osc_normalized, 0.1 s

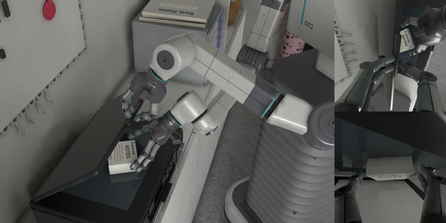R 661 -128 153, 71 -21 -67, 29 96 0, 123, tips 0 -70 146, 12 70 147, -12 70 147. L 677 -91 346, 36 -37 -86, -60 61 -52, 7, tips 0 26 145, 12 2 144, -12 2 144. Camera 946 669 1003, -35 -69 -63, -89 45 0

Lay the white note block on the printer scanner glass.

[-0.124, 0.037, 0.028, 0.000, 0.000, 0.000, -1.00, 0.000, -0.006, 0.000, 0.000, 0.000, 0.000, 0.000, 0.000, 0.000, -0.005, 0.004, 0.006, 0.000, 0.000, 0.000, 0.80, 0.000, 0.016, 0.000, 0.000, -0.025, 0.003, 0.000, -0.025, 0.003]
